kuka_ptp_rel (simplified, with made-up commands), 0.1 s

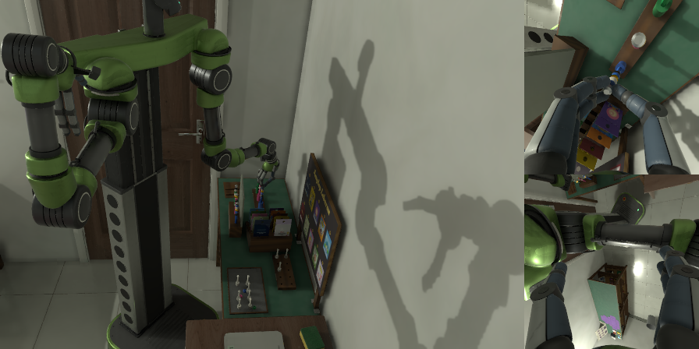R joints 58 78 109 4 108 -3, 188 -404 1703, -23 36 -90, 56 -71 -42, 126, tips 0 -75 146, 12 74 147, -12 74 147. L joints 82 1 82 8 -59 160, 139 610 889, -11 -22 -97, 40 88 -24, 2, tips 0 8 145, 12 -11 147, -12 -10 146. Torso joints 832. Base. Camera 1021 -940 2165, -42 71 -56, 83 55 9

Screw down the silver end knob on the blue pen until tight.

L: PTP_REL {A1 0.26, A2 0.07, A3 -0.09, A4 4.14, A5 -2.67, A6 -11.34}
L: GRIP(0.0)
L: SET_thumb({thumb_x 0.0, thumb_y 0.9, thumb_z 0.6})
L: SET_middle({middle_x 0.0, middle_y 1.3, middle_z -0.3})
